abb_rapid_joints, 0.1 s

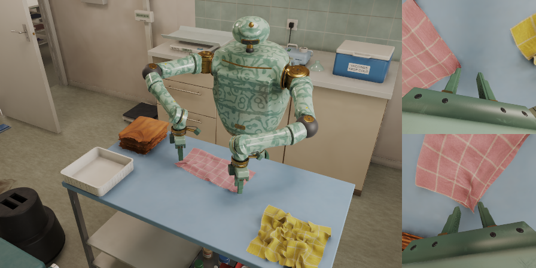R joints 104 32 -115 99 -112 80 -84, 490 -153 54, 0 0 -100, 80 60 0, 40. L joints 82 29 -80 76 -138 106 141, 571 181 53, 0 -1 -100, 78 62 -1, 37. Torso joints 300. Base. Camera 1613 611 1001, -74 -43 -52, -49 87 -2
T_ROB_R: MoveAbsJ [104.0,32.0,-114.9,99.0,-111.6,79.7,-83.6], vmax, fine, tool0;
T_ROB_R: g_MoveTo 40.1;
T_ROB_L: MoveAbsJ [81.8,29.3,-80.2,76.1,-137.8,106.0,140.6], vmax, fine, tool0;
T_ROB_L: g_MoveTo 36.9;
Set_torso [299.9];
Set_base [0.0,0.0,0.0];

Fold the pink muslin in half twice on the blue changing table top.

T_ROB_R: MoveAbsJ [105.0,32.9,-113.5,103.0,-113.0,81.5,-72.1], vmax, fine, tool0;
T_ROB_L: MoveAbsJ [83.8,29.3,-81.7,78.0,-136.6,106.4,133.5], vmax, fine, tool0;
T_ROB_L: g_MoveTo 39.9;
